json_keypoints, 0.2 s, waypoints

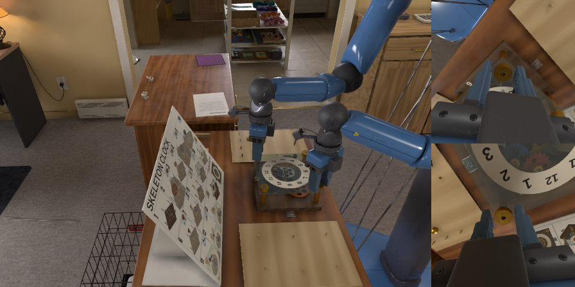R 506 -29 95, 0 0 -100, 26 97 0, 35. L 350 127 95, 0 0 -100, 84 55 0, 35. Base. Camera 644 834 752, 0 -81 -58, -100 2 -2
{"right": {"points": [505.5, -28.8, 214.6, 498.5, -55.5, 94.7, 512.9, -2.4, 94.6]}, "left": {"points": [350.2, 127.4, 215.1, 372.9, 142.5, 95.0, 326.9, 112.2, 95.1]}, "base": [0.0, 0.0, 0.000]}

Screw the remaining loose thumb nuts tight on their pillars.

{"right": {"points": [505.6, -28.8, 214.3, 504.6, -38.8, 94.4, 507.0, -18.9, 94.3]}, "left": {"points": [350.3, 127.4, 214.8, 357.6, 134.0, 94.8, 342.6, 120.7, 94.8]}, "base": [0.1, -0.1, 0.000]}
